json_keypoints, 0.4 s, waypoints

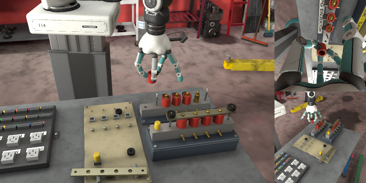R 315 380 1024, 0 0 -100, 81 -58 1, 39, tips 0 -27 146, 90 -30 145, 16 22 146, -17 22 146, -95 -31 143. Camera 1068 368 1477, -81 -5 -58, -6 100 1
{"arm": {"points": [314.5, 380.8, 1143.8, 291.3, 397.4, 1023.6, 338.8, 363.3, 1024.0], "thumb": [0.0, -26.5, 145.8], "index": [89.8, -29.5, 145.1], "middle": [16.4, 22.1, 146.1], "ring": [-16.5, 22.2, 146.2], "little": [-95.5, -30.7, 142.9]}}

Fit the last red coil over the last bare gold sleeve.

{"arm": {"points": [306.0, 492.3, 1141.4, 284.6, 492.9, 1021.3, 328.4, 491.2, 1021.5], "thumb": [0.0, -19.2, 142.6], "index": [89.6, -29.5, 145.2], "middle": [11.6, 16.2, 143.1], "ring": [-12.0, 16.3, 143.6], "little": [-99.8, -31.9, 140.3]}}
